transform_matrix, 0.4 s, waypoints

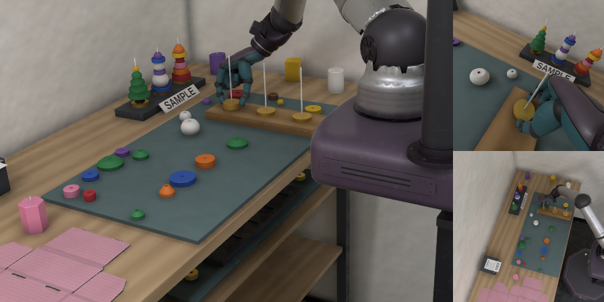R 582 -296 891, -3 34 -94, 100 8 0, 25, tips 16 18 124, 15 72 125, 6 45 63, -10 43 56, -22 41 51. Base. Camera -330 1080 1504, 51 -75 -41, -84 -54 -7
matrix: -0.072 0.997 -0.027 0.582 0.936 0.077 0.344 -0.296 0.345 0.000 -0.939 0.891; gripper: 0.025; thumb: 0.016 0.018 0.124; index: 0.015 0.072 0.125; middle: 0.006 0.045 0.063; ring: -0.010 0.043 0.056; little: -0.022 0.041 0.051
base: 0.000 0.000 0.000

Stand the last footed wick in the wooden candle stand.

matrix: -0.073 0.997 -0.026 0.583 0.936 0.078 0.344 -0.296 0.345 0.000 -0.939 0.887; gripper: 0.026; thumb: 0.016 0.016 0.124; index: 0.015 0.074 0.125; middle: 0.007 0.045 0.063; little: -0.021 0.041 0.051
